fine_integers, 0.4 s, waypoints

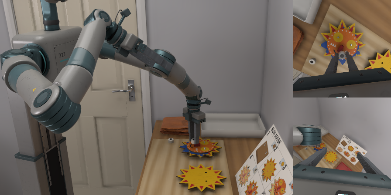R 551 -61 590, 57 53 -63, 74 -67 11, 128. L 550 380 82, 1 0 -100, 81 -59 0, 31. Base. Camera 968 -1095 861, -39 86 -33, 92 40 -5
55101,-6090,58950,-23680,-11302,-12043,12800,55013,37977,8172,27994,14245,111,3114,0,0,0

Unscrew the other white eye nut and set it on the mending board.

55108,-6048,58994,-23683,-11314,-12060,12800,43849,38580,7172,28776,12610,-55,2414,-7,10,1
